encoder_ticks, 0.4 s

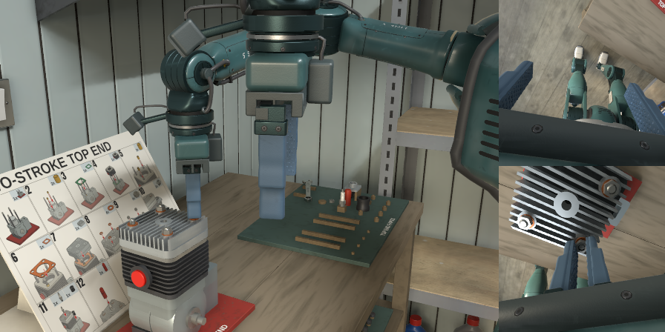R joints 103 20 -108 81 -75 79 40, 517 -82 221, -1 0 -100, 29 -96 0, 12. L joints 137 47 -115 119 122 -86 64, 357 179 359, 0 0 -100, 0 -100 0, 110. Torso joints 486. Base. Camera 307 642 516, 16 -94 -29, -99 -17 0
3219,2278,818,2965,1191,2950,2502,12,3602,2578,741,3404,3436,1075,2781,110,486,0,0,2048

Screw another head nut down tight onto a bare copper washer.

3251,2265,763,2960,1241,2914,3102,0,3601,2577,741,3404,3436,1076,2781,110,487,0,0,2048
